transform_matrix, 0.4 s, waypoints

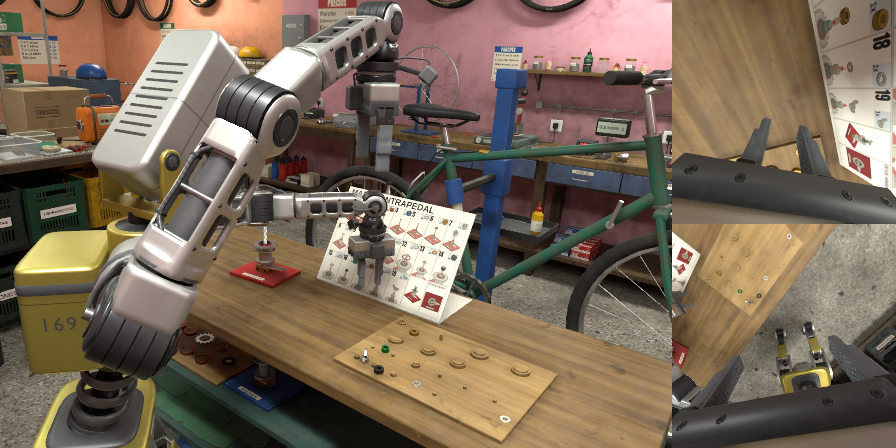R 403 26 498, 0 0 -100, 0 -100 0, 110. L 529 413 97, 0 0 -100, 99 13 0, 34. Base. Camera 153 -822 661, 21 93 -31, 98 -21 3
right matrix: 1.000 0.000 0.002 0.403 0.000 -1.000 0.000 0.026 0.002 0.000 -1.000 0.498; gripper: 0.110
left matrix: -0.128 0.992 -0.002 0.529 0.992 0.128 -0.002 0.413 -0.002 -0.002 -1.000 0.097; gripper: 0.034
base: 0.000 0.000 0.000

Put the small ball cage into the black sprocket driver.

right matrix: 1.000 0.000 0.001 0.403 0.000 -1.000 0.001 0.026 0.001 -0.001 -1.000 0.497
left matrix: -0.117 0.993 -0.005 0.588 0.993 0.117 -0.001 0.342 -0.001 -0.005 -1.000 0.055
